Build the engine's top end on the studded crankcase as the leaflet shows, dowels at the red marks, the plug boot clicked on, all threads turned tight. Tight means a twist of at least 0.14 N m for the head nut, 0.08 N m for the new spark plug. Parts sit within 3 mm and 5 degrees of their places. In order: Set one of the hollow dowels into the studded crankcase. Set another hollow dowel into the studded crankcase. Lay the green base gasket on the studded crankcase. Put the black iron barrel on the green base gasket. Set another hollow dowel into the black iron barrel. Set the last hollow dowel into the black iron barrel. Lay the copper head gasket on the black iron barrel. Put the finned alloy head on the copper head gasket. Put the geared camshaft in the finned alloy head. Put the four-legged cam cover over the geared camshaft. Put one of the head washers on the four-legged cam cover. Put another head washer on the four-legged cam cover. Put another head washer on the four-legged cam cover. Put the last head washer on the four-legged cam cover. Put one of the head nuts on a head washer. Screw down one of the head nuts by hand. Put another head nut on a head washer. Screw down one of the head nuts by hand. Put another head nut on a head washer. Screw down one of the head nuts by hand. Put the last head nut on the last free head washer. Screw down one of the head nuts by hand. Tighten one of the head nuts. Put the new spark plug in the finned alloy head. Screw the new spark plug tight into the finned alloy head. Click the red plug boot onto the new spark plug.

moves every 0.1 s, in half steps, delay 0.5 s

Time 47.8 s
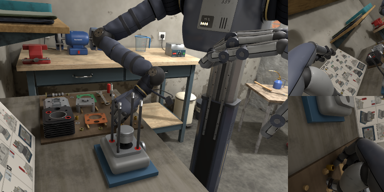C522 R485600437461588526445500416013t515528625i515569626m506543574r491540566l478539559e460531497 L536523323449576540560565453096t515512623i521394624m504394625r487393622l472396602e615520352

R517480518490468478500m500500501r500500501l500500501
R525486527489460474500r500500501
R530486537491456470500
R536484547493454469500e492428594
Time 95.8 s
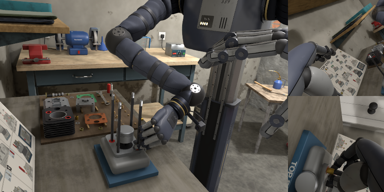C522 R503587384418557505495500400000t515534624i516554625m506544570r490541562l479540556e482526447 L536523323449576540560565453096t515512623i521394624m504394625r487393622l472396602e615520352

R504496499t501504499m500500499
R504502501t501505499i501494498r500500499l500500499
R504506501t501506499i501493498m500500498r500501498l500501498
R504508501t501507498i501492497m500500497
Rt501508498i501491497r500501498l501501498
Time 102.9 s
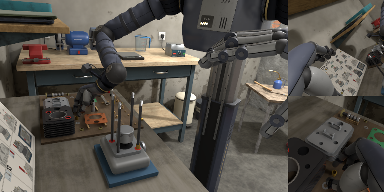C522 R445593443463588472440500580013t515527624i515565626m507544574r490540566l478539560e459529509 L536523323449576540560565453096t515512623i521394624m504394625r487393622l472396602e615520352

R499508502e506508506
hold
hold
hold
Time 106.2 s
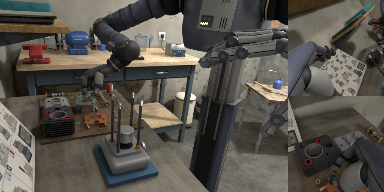C522 R458572433483589457407500536001t515534624i516554625m507545563r490542556l478541551e457522516 L536523323449576540560565453096t515512623i521394624m504394625r487393622l472396602e615520352

R531460447498464499500
R522470463500474500500
R517478474500480500500
R513482477498482499500
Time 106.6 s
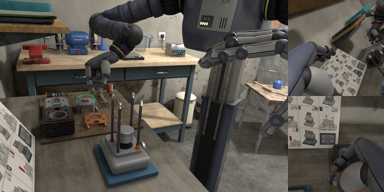C522 R468559416502589454400500495001t515534624i516554625m507545563r490542556l478541551e454517511 L536523323449576540560565453096t515512623i521394624m504394625r487393622l472396602e615520352

R515482478499484497500
R513482477501484498500
R513484477500484500500
R513484477498484499500
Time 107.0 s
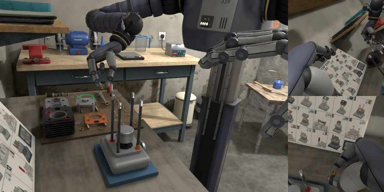C522 R475551405513589456405499470001t515534624i516554625m507545563r490542556l478541551e452513505 L536523323449576540560565453096t515512623i521394624m504394625r487393622l472396602e615520352

R515482478498482499500
R516484476500482500500
R513492477500482500500
R510502480500484500500
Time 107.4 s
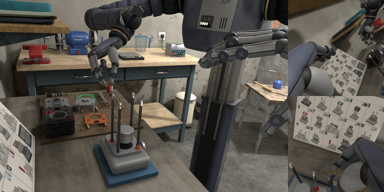C522 R478547400520588458409500458001t515534624i516554625m507545563r490542556l478541551e451512502 L536523323449576540560565453096t515512623i521394624m504394625r487393622l472396602e615520352

R509512486500486500500e499498496
R506524494e500502500
R501522498
R499512502
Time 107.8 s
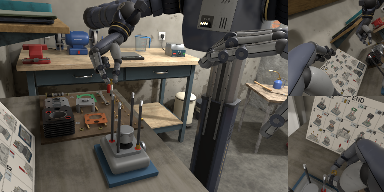C522 R482544395525588460415500447001t515534624i516554625m507545563r490542556l478541551e451511498 L536523323449576540560565453096t515512623i521394624m504394625r487393622l472396602e615520352

hold
R502500501
hold
R503502499t502510497i501491497r499501499
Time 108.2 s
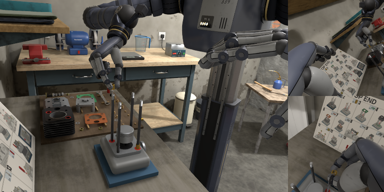C522 R483546393528588463420500440001t515534624i516554625m507545563r490542556l478541551e451510497 L536523323449576540560565453096t515512623i521394624m504394625r487393622l472396602e615520352

R504508495
R504514493
R503520497499500502500
R500532500
R500544500
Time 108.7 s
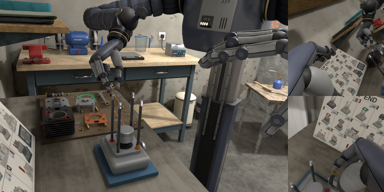C522 R484548393528588462420500440001t515534624i516554625m507545563r490542556l478541551e451511497 L536523323449576540560565453096t515512623i521394624m504394625r487393622l472396602e615520352

R500554500
R500560500
R500562500e509522505
R500562500
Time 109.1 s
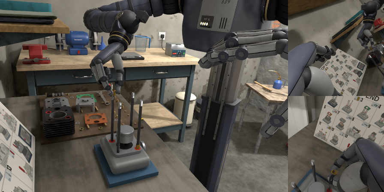C522 R484551392528588462420500440000t516535624i516555626m507545563r489543556l478541551e452513496 L536523323449576540560565453096t515512623i521394624m504394625r487393622l472396602e615520352

R500560500
R500562500
R500560500
R500558500
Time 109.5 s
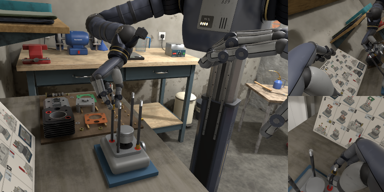C522 R484561392528588462420499440000t516535624i516555626m507545563r489543556l478541551e454519497 L536523323449576540560565453096t515512623i521394624m504394625r487393622l472396602e615520352

R500546500500500500500
R500530500e505508497
R500516500
hold
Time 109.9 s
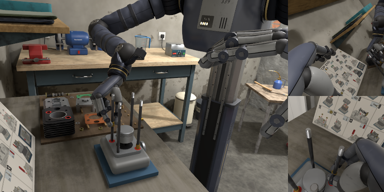C522 R484574392528588462420499440000t516535624i516555626m507545563r489543556l478541551e456524498 L536523323449576540560565453096t515512623i521394624m504394625r487393622l472396602e615520352

Rt501505499i501495499
Rt499500500i500501500
Rt500498500i500501500
Rt500497500i499503500
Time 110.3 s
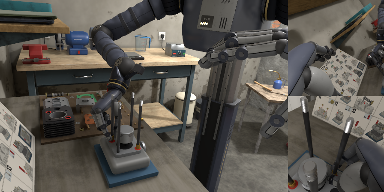C522 R484585392528588463420500440000t516535624i516555626m507545563r489543556l478541551e459528498 L536523323449576540560565453096t515512623i521394624m504394625r487393622l472396602e615520352

Rt500497500i499504500
Rt500496500i499507500m500500502r500499502l500499502
Rt500498500m500501504r501496503l501497503
Rt500501500m500499504r500499505l501498505
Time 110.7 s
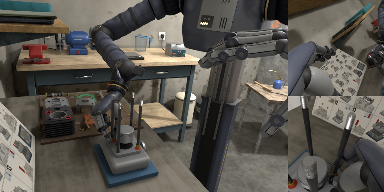C522 R484587392528588462420500440001t516534624i516555626m507545563r489543556l478541551e459528498 L536523323449576540560565453096t515512623i521394624m504394625r487393622l472396602e615520352

Rt500501500m500498507r500499503
Rr500501505
Rm499501504l500500502
Rm499500502r500501503
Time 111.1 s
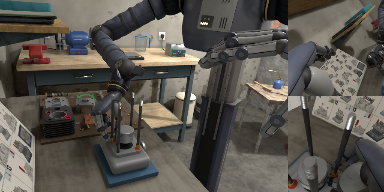C522 R484587392528588462420500440006t515531624i516559626m507545563r489543556l478541551e459528498 L536523323449576540560565453096t515512623i521394624m504394625r487393622l472396602e615520352

Rm500500502r500500502l500500502
Rm500500502
Rl501500502
R499496504m500500501r500499501
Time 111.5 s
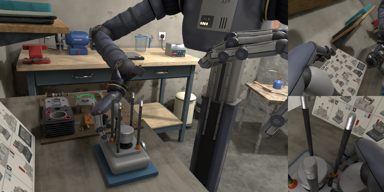C522 R484587392528588462420500440008t515530624i515564626m507543570r490541561l478539556e459528498 L536523323449576540560565453096t515512623i521394624m504394625r487393622l472396602e615520352

R498486506
R493474508
R491464510
R493464510
R493472508
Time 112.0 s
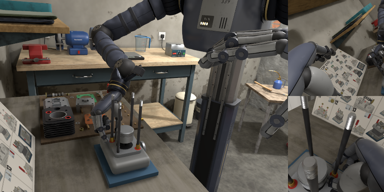C522 R484587392528588462420500440009t515530624i515564626m506544574r490541565l479539559e459528498 L536523323449576540560565453096t515512623i521394624m504394625r487393622l472396602e615520352

R496484505
hold
R500498500
hold
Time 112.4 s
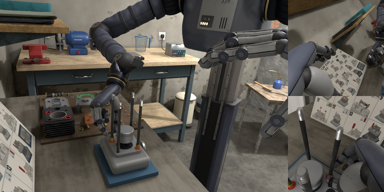C522 R483580393528588462420499440009t515530624i515564626m506544574r490540566l479539560e457526500 L536523323449576540560565453096t515512623i521394624m504394625r487393622l472396602e615520352

hold
Rt500499501i500502500
Rt499490502i499512501
Rt499475502i499527501
Rt500466499i499532499
Rt501468497i501529496
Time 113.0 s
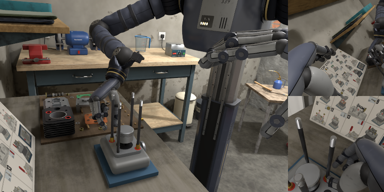C522 R482578394528588462420500440009t515530624i515564626m506544574r490540566l479539560e456524501 L536523323449576540560565453096t515512623i521394624m504394625r487393622l472396602e615520352

hold
Ri501508498
hold
hold
hold
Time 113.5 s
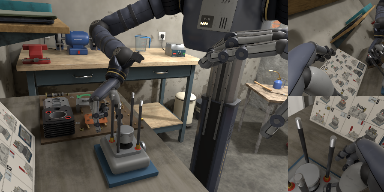C522 R482578394528588462420500440035t514514627i514583628m506544574r490540566l479539560e456524501 L536523323449576540560565453096t515512623i521394624m504394625r487393622l472396602e615520352

hold
R492500518502508501500t500501501i500498501
R486500538503516503500t500504501i500496501
R479500552505524504500t500503501i500492502e497494529
R477500560507528504500t500507502i500489503m500500497r500500498l500500498
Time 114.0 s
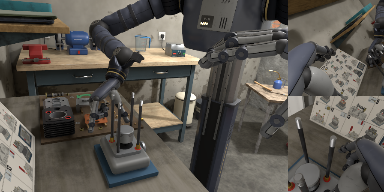C522 R482578394528588462420500440072t515488623i515606624m506544574r490540566l479539560e456524501 L536523323449576540560565453096t515512623i521394624m504394625r487393622l472396602e615520352

R474500563507530504500t500502501i500502500m499500500r500500501l500501500
R473500565508530502500t500505501i500502499m500500499r500500499l500500499
R473502565508530502500t500501499i500505498m500500502r500500501l500500501
R472502563510532503500t500502500i500501499
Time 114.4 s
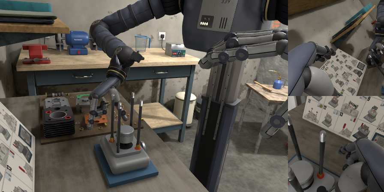C522 R480578400524589462415500447067t515490624i515601625m506544574r490540566l479539560e456524504 L536523323449576540560565453096t515512623i521394624m504394625r487393622l472396602e615520352

R472500563510532503500i500503498e499490523
R472500563508530500500t500506499i500499498e499486525
R472500563508530500500t500503499i500497498e500486527
R472502563508530500500t500506499
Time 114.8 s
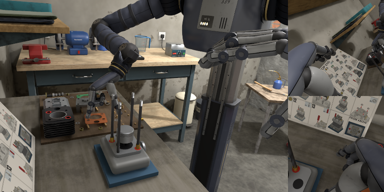C522 R474578414513592463406500467059t515495625i515595627m506544573r490540565l479539559e456523511 L536523323449576540560565453096t515512623i521394624m504394625r487393622l472396602e615520352

R472500563508530500500t500504499i500496496
R471500564511530499500t499507494i499495492
R472500563511530499500t500506493i500496492
R472502563509530499500t500504493i500497492
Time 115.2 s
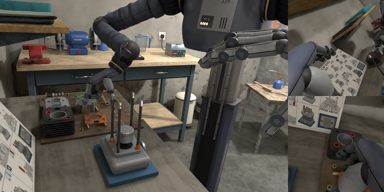C522 R467578428503594466401500490054t516500625i515592627m506544574r490540566l479539560e456521518 L536523323449576540560565453096t515512623i521394624m504394625r487393622l472396602e615520352

R472500563507530498500t500505492i500496493
R472498563509532499500t500503498i500498500
R472498563509532497500t500506498i501495500m500500497r500500498l500500498
R472500563508532496500t501504493i501496494m500500499r500500501l501500500e499472525
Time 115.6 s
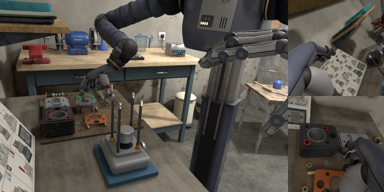C522 R461578442496596473401500513043t515507621i515585620m506544574r490540566l479539560e457518524 L536523323449576540560565453096t515512623i521394624m504394625r487393622l472396602e615520352

R471504564508534496500t500503493i500497493m500500501r500500501
R468508568510536495500t500504494i500496495m500500502r500500501l500500501
R469516572511542493500t500504498m500500501
R468524574511548493500t501505499i501495500
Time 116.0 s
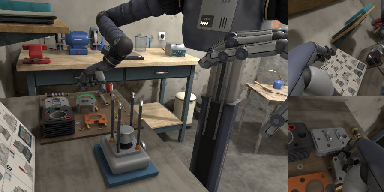C522 R455578456492598480407500536036t515512614i515582614m506544574r490540566l479539560e458515530 L536523323449576540560565453096t515512623i521394624m504394625r487393622l472396602e615520352

R470540570511552491500t501504500i501495500
R471550564510554488500i501495500
R478556552508548488500t500502500i500495500
R482556538505538491500i500496500
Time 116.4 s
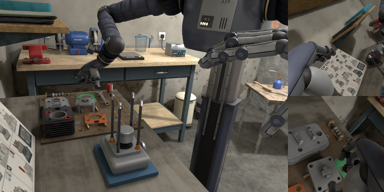C522 R448579471492599488420500559027t516517607i516576608m506544574r490540566l479539560e458509536 L536523323449576540560565453096t515512623i521394624m504394625r487393622l472396602e615520352

R491550522504522495500t500503500
R497538510t501504500
R501520503t500500499i500499500
Rt502503499i501497499m500500498r500500499l501500499
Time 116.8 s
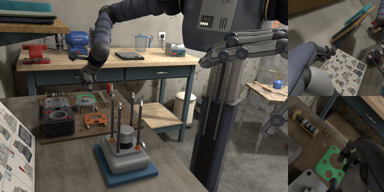C522 R442589486497600498449500586020t517522607i517570608m506544574r490540566l478539560e459509538 L536523323449576540560565453096t515512623i521394624m504394625r487393622l472396602e615520352

Rt501506498i501494498m500500497r500500497l501500497
Rm500500497
R499514502t500502500i499503501m500500502r500500501l500500501
R499514502504500501500m500500502l500500502
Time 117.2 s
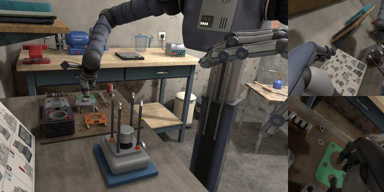C522 R440597490500600499461501592016t516524607i517567608m506543574r490540566l478539560e460512537 L536523323449576540560565453096t515512623i521394624m504394625r487393622l472396602e615520352

Rt501500501m500500502
Rt502500501m500500501l500500501
hold
R502518507
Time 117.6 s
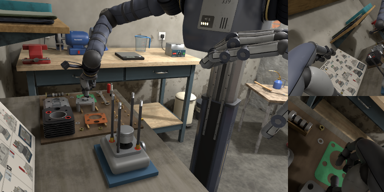C522 R441597490500600498461502592010t516527605i518562606m506543571r490540564l479539557e460512537 L536523323449576540560565453096t515512623i521394624m504394625r487393622l472396602e615520352

R506526514
R507534517t502499501
R510540514t501497502
R504530508
